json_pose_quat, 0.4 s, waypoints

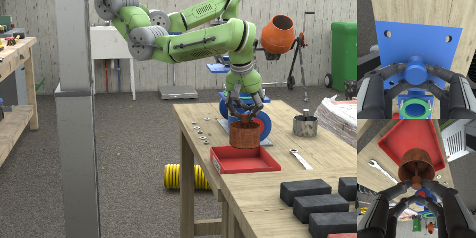R 380 -359 976, 23 40 -89, -86 51 0, 16, tips 18 -15 147, 18 17 146, -18 6 143, -18 -6 143. L 476 241 1014, 0 0 -100, 100 -1 0, 16, tips 17 14 132, 18 -17 132, -18 -5 130, -18 5 129. Base. Camera 1 -1634 1315, 14 95 -26, 99 -14 -1
{"right": {"position": [0.380, -0.359, 0.976], "rotation": [0.204, -0.483, 0.843, 0.118], "gripper": 0.016, "thumb": [0.018, -0.015, 0.147], "index": [0.018, 0.017, 0.146], "middle": [-0.018, 0.006, 0.143], "ring": [-0.018, -0.006, 0.143]}, "left": {"position": [0.476, 0.241, 1.014], "rotation": [0.001, -0.711, -0.704, 0.000], "gripper": 0.016, "thumb": [0.017, 0.014, 0.132], "index": [0.018, -0.017, 0.132], "middle": [-0.018, -0.005, 0.130], "ring": [-0.018, 0.005, 0.129]}, "base": [0.000, 0.000, 0.000]}

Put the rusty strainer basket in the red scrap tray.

{"right": {"position": [0.379, -0.360, 0.962], "rotation": [0.203, -0.483, 0.844, 0.117], "gripper": 0.001, "thumb": [0.018, -0.001, 0.141], "index": [0.018, -0.004, 0.138], "middle": [-0.018, -0.002, 0.139], "ring": [-0.018, 0.002, 0.139]}, "left": {"position": [0.476, 0.241, 1.020], "rotation": [0.004, -0.711, -0.703, -0.004], "gripper": 0.001, "thumb": [0.018, -0.005, 0.118], "index": [0.018, 0.010, 0.111], "middle": [-0.018, 0.020, 0.110], "ring": [-0.018, -0.019, 0.111]}}
